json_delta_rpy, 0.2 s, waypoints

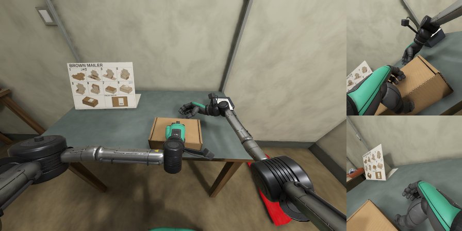R 654 -26 863, -25 83 -50, 96 28 -1, 52, tips 15 13 124, 21 80 125, 4 80 125, -12 81 122, -28 83 109. L 476 -6 873, 39 0 -92, -92 5 -39, 67, tips 15 -7 124, 21 -88 125, 4 -89 125, -12 -83 122, -27 -85 110. Base. Camera 146 4 1298, 75 4 -66, 4 -100 -1

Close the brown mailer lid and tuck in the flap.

{"right": {"position": {"x": 7.2, "y": -35.6, "z": 13.6}, "rotation": {"roll": 0.0, "pitch": 0.0, "yaw": -1.5}, "grip": 0.46, "thumb": {"thumb_x": 0.0, "thumb_y": 10.0, "thumb_z": 0.0}, "index": {"index_x": 0.0, "index_y": -4.0, "index_z": 0.0}, "middle": {"middle_x": 0.0, "middle_y": -2.0, "middle_z": 0.0}, "ring": {"ring_x": 0.0, "ring_y": -6.0, "ring_z": 0.0}, "little": {"little_x": 0.0, "little_y": -5.0, "little_z": 0.0}}, "left": {"position": {"x": -7.8, "y": 0.6, "z": 17.6}, "rotation": {"roll": 0.0, "pitch": 0.2, "yaw": 0.0}, "grip": 0.58, "thumb": {"thumb_x": 0.0, "thumb_y": -8.0, "thumb_z": 0.0}, "index": {"index_x": 0.0, "index_y": 5.0, "index_z": 0.0}, "middle": {"middle_x": 0.0, "middle_y": 5.0, "middle_z": 0.0}, "ring": {"ring_x": 0.0, "ring_y": 2.0, "ring_z": 0.0}, "little": {"little_x": 0.0, "little_y": 1.0, "little_z": 0.0}}}
